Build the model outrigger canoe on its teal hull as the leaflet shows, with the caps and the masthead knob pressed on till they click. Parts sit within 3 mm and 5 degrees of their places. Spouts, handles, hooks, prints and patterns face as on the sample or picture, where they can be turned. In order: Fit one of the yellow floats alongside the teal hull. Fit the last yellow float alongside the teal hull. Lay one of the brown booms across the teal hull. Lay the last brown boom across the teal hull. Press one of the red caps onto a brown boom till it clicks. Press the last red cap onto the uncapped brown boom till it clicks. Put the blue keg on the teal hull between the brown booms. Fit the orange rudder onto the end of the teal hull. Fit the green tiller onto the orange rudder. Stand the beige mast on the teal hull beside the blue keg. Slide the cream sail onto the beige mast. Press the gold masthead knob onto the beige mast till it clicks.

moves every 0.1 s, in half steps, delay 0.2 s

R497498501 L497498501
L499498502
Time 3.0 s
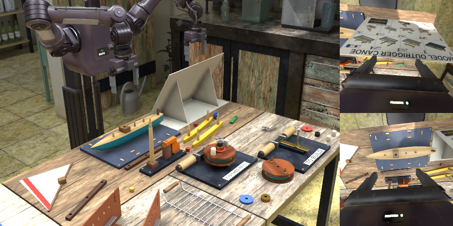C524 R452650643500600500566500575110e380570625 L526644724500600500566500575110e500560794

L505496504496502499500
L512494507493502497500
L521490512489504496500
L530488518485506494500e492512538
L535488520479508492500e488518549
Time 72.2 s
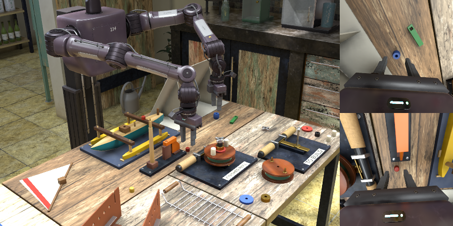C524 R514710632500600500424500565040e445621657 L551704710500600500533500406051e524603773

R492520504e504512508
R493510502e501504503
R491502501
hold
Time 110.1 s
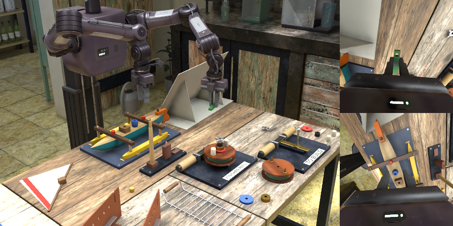C524 R467670657500600500551500414038e403578626 L541686679501600500588499453015e519596748

R500464393500562500500e470484499 L420446446499502502500e464460452
R504466393497564501500e485484505 L418452456e466462459
R512470394497564501500e503496503 L413462476500502500500e471462474
R520478396500564500500e521508501 L408472495500504500500e480466490
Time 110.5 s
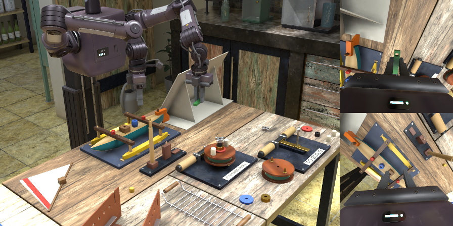C524 R467662633500600501506501400038e394574625 L524675667500600500588500452015e512586739

R528488397500564500500 L402484517e493478508
R535494400498562499500 L397494534499504502500e503490516
R537498413497554501500 L400504544499506502500e507498515
R534498427497546501500 L406512546500508500500e507504509
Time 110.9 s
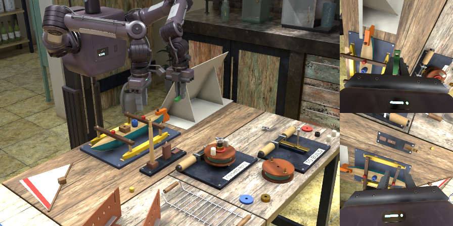C524 R473659610500600501459501409038e400576626 L502671669500600500587500450015e510580741

R523498449498534499500 L417528544500510500500e506512500
R514498469498520499500 L429546542500514500500e507520494
R506498485498510499500 L446558535501516503500e507526488
L463558529499516502500
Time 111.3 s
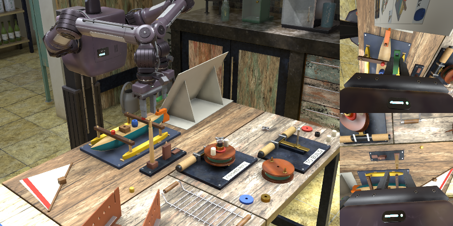C524 R478659598500600501437501423038e409580628 L486676677501600500583499445015e511581742

L477548521500514500500
L488532515500510500500
L495514509
hold
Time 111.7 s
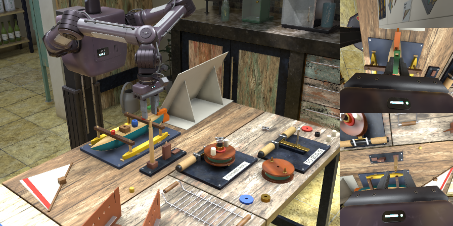C524 R479659596500600500435500424038e410580628 L478688682500600500576500435015e513587740

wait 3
L499500502
R499500504
R500500506 L501502503
hold
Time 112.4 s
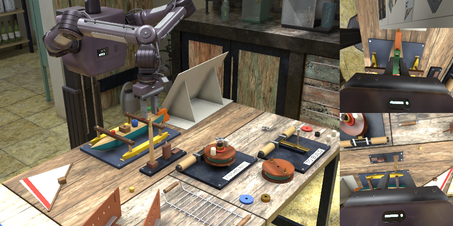C524 R479659596500600500435500424038e410580628 L478689682500600500576500435015e513587740

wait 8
L499498504
hold
L499498502
hold
hold
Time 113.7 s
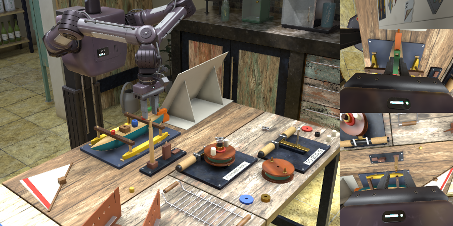C524 R479659597500600500435500424038e410580628 L478689683500600500576500435015e513587740

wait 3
L499500504
L499504504
L500508504
L501510503498502499500
L499510502
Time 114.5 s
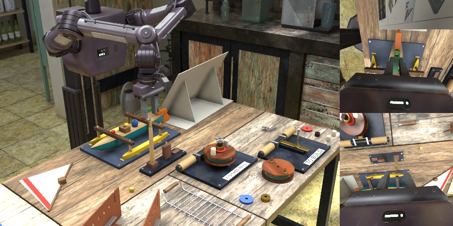C524 R479659597500600500435500424038e410580628 L478690683500600500576500435015e513588740

L499510502
L499510502
L499512502
L499512504
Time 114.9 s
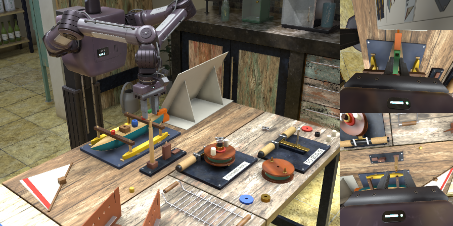C524 R479659597500600500435500424038e410580628 L478692683500600499575500434015e513589739

L499510504
L499508502
L499508502
L499506502
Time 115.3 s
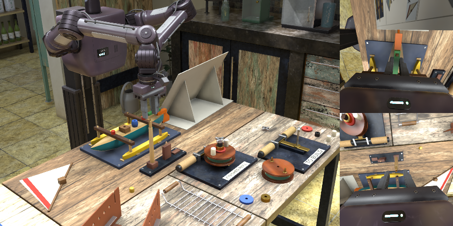C524 R479659597500600500435500424038e410580628 L478695683500600499575499434015e514591739

hold
L499502502500500500500
hold
L499502502500500500515
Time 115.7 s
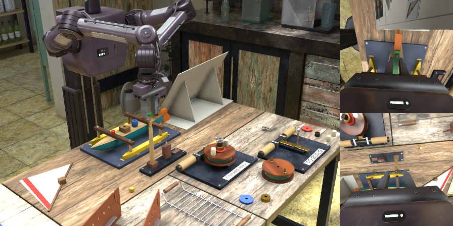C524 R479659597500600500435500424038e410580628 L478696683500600500575500434015e513591738

L499500502
L499498502
hold
hold
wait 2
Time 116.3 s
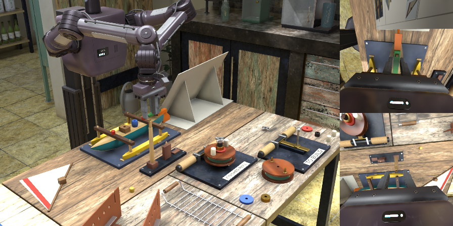C524 R479659597500600500435500424038e411580629 L478696683500600500575500434030e513591738

hold
R499508504
R498520506
R496538505500502500500
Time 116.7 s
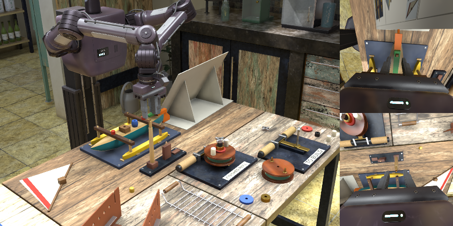C524 R479660597500600500435500424038e410581628 L478695683500600500575500434030e513591738

R499552504
R499560504
R499562504
R497556503
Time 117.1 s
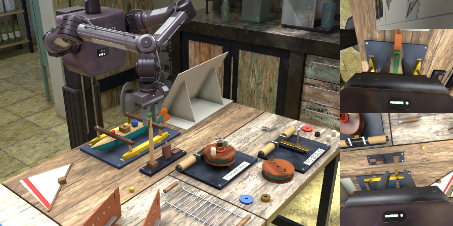C524 R479671597500600500434500425038e410586626 L478695683500600500575500434030e513591738

R499546504
R499532502
R497518503
hold
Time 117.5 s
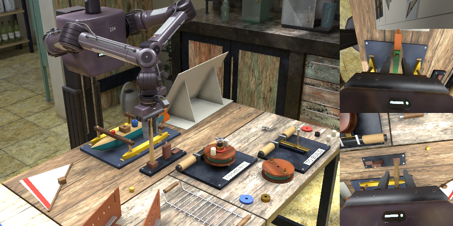C524 R479682597500600500434500425038e411591624 L478695683500600500575500434030e513591738

R499500504
hold
R499498502500500500462
hold
hold
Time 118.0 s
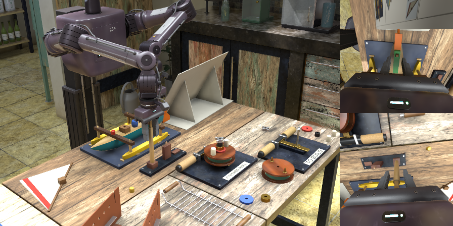C524 R479683597500600500434500425038e411592624 L478695683500600500575500434030e513591738

hold
hold
hold
hold
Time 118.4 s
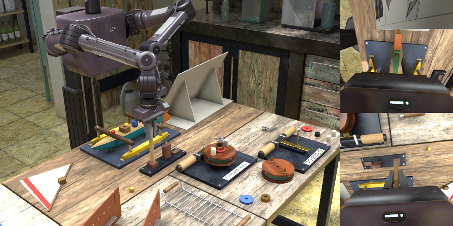C524 R479683597500600500434500425014e411592624 L478695683500600500575500434030e513591738

hold
R499490504 L499492504
R499482504 L499480504500500500514
R499468504 L499464502
R495456507 L499452502
R489444517 L499442504e494466515
R482438530 L499440502e492464514
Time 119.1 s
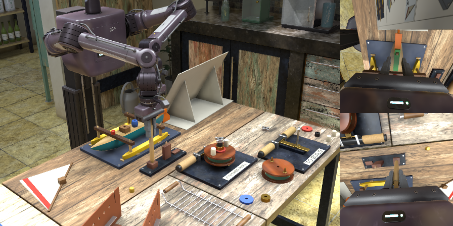C524 R479679597500600500434500425014e410590624 L478691683500600500575500434030e513589739

R472434545 L499450502
R462434561e459448508 L499466502
R455440575e451444511 L497482503
R447448585e446448514
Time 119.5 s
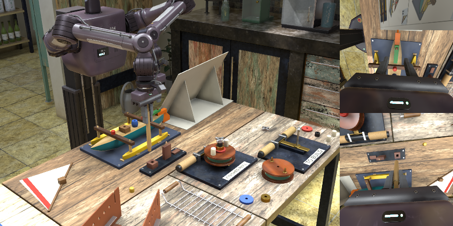C524 R475666603501600500434500425014e404582624 L478679683500600500575500434044e512582743

R442462591e446464507
R441478595e449482500
R443498596e456484503
R443514594e464488504
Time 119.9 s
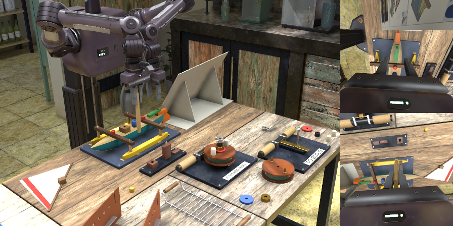C524 R463654623501600500434500425014e387570626 L478677683500600500575500434044e512581743

R449524585502498501500e473500498
R456526571
R470522553
R481514533
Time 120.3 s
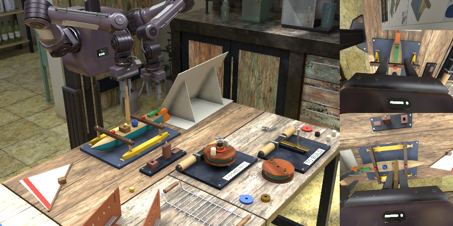C524 R452657640500600500435500424014e380569626 L478677683500600500575500434044e512581743

R492506516
R497502507
hold
hold
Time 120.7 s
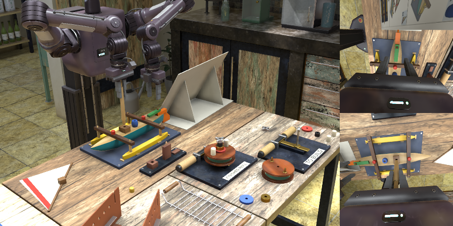C524 R447661647500600500435500424014e378570625 L478677683500600500575500434044e512581743

hold
hold
hold
R501498503
hold
hold
R499498502
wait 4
